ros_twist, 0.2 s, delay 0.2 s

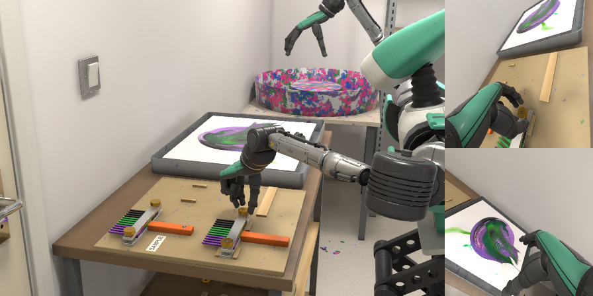R 424 -420 333, 0 0 -100, 100 0 0, 96, tips 15 -12 123, 21 106 124, 4 106 125, -13 107 122, -28 104 102. L 484 194 61, -2 0 -100, -72 69 1, 32, tips 15 -23 124, 24 -70 125, 6 -70 125, -10 -40 66, -22 -39 59. Base. Camera 243 1273 577, 25 -91 -32, -96 -26 0

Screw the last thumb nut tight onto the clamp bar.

right_twist: {linear: {x: 0.000, y: 0.000, z: 0.000}, angular: {x: 0.00, y: 0.00, z: 0.00}}
right_gripper: {position: 0.096}
right_thumb: {thumb_x: 0.000, thumb_y: 0.000, thumb_z: 0.000}
right_index: {index_x: 0.000, index_y: 0.000, index_z: 0.000}
right_middle: {middle_x: 0.000, middle_y: 0.000, middle_z: 0.000}
right_ring: {ring_x: 0.000, ring_y: 0.000, ring_z: 0.000}
right_little: {little_x: 0.000, little_y: 0.000, little_z: 0.000}
left_twist: {linear: {x: 0.006, y: -0.001, z: 0.001}, angular: {x: 0.02, y: -0.01, z: 1.95}}
left_gripper: {position: 0.032}
left_thumb: {thumb_x: 0.000, thumb_y: 0.000, thumb_z: 0.000}
left_index: {index_x: 0.000, index_y: 0.000, index_z: 0.000}
left_middle: {middle_x: 0.000, middle_y: 0.000, middle_z: 0.000}
left_ring: {ring_x: 0.000, ring_y: 0.000, ring_z: 0.000}
left_little: {little_x: 0.000, little_y: 0.000, little_z: 0.000}
cmd_vel: {linear: {x: 0.000, y: 0.000}, angular: {z: 0.00}}
